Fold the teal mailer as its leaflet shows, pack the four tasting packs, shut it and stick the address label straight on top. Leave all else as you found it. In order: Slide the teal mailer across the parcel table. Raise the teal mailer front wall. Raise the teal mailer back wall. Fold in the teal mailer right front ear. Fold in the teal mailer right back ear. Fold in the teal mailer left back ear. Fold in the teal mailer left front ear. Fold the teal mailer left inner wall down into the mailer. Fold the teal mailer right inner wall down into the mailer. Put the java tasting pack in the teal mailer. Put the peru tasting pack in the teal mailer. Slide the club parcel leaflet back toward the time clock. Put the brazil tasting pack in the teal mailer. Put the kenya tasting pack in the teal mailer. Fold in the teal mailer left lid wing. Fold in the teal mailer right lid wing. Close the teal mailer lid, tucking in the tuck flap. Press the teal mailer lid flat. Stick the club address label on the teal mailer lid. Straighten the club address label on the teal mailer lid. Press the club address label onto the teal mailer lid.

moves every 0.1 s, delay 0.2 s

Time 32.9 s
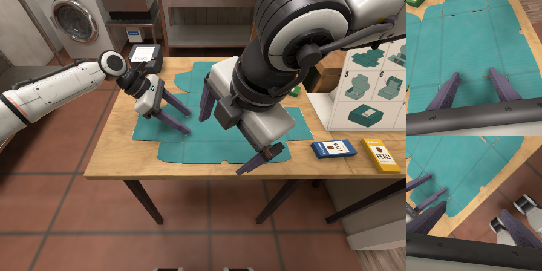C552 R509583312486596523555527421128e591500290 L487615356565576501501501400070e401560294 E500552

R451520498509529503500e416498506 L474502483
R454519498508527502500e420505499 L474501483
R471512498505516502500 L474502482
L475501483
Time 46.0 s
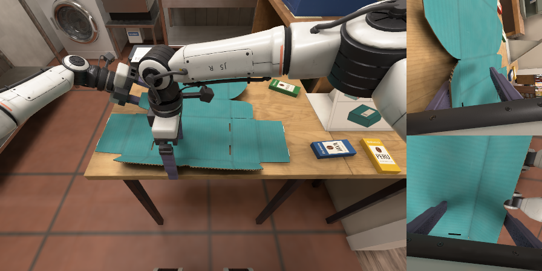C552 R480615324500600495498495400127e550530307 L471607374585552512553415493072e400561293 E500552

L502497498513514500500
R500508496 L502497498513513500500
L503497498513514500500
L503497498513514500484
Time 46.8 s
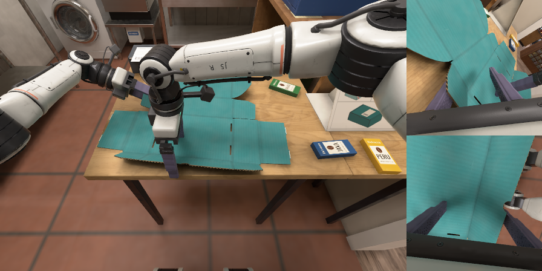C552 R481615325500600496497496400128e550530307 L471608371586551496539429441070e412560299 E500552

L501496493514510498500
L502496491514510498500e486501494
L501497491514510498500
L501497492513510498488
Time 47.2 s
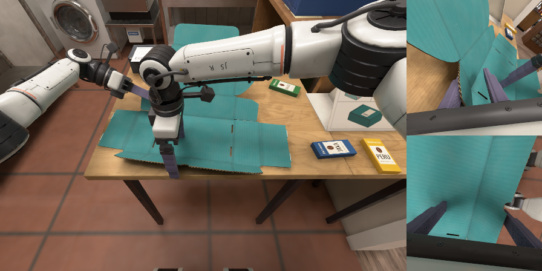C552 R481615325501600495497495400127e550529307 L470607369586551495530443423044e412560299 E500552

L501498492513509498500
L501498492513509497500
L500498492513509497500
L501499492513509498491
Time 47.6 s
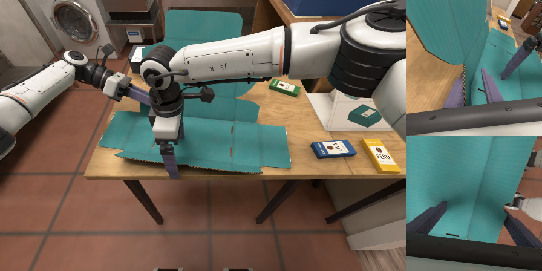C552 R481616324501600495497495400127e550530307 L469607367586551495519460410033e407561296 E500552

L501499492512508498500
L502499491512509498500
L502500491512509498500
L502500491511509498485
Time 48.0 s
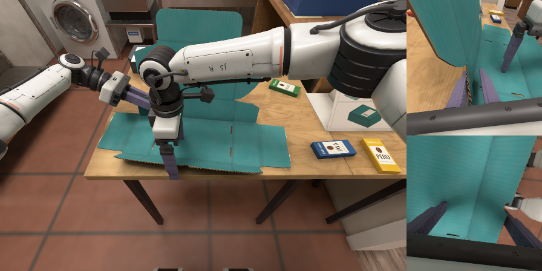C552 R481616324501600494498494400127e550530307 L467607364586550495508478403025e403563294 E500552

L501501491511508497500
L502502492510508498494
L501502499504505499489
L503502504498503499500
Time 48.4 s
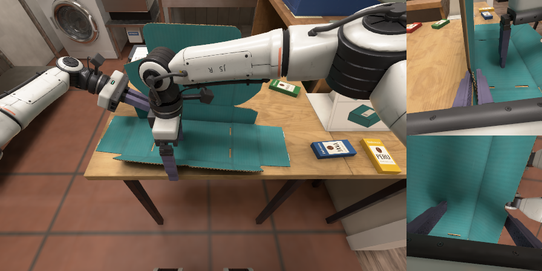C552 R480616323500600493499493400126e550531307 L467607363587549496497497400005e401565292 E500552

L504502504497501499500
hold
L502502501
hold
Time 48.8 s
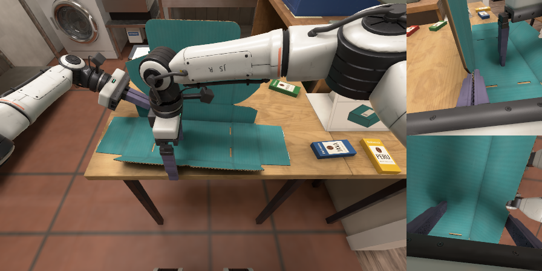C552 R480616324500600493499493400127e550531307 L467608364587549492493497400002e405564295 E500552

L502505501
L502507501
hold
hold
